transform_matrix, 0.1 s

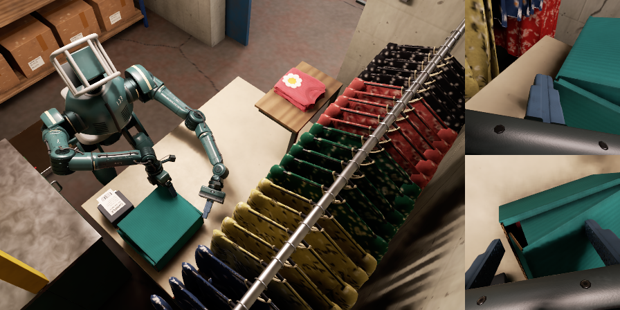R 531 -5 154, 32 5 -95, 94 12 32, 102. L 720 56 101, 46 -83 -31, -87 -49 0, 0. Base. Camera 1206 -268 1501, -39 37 -84, 66 75 3
right matrix: -0.124 0.940 0.318 0.531 0.992 0.115 0.046 -0.005 0.006 0.321 -0.947 0.154; gripper: 0.102
left matrix: 0.152 -0.873 0.463 0.720 -0.268 -0.487 -0.831 0.056 0.951 0.002 -0.308 0.101; gripper: 0.000
base: 0.000 0.000 0.000

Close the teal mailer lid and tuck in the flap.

right matrix: -0.123 0.953 0.277 0.527 0.992 0.116 0.041 -0.005 0.007 0.279 -0.960 0.154
left matrix: 0.152 -0.873 0.464 0.720 -0.268 -0.488 -0.831 0.056 0.951 0.002 -0.308 0.101
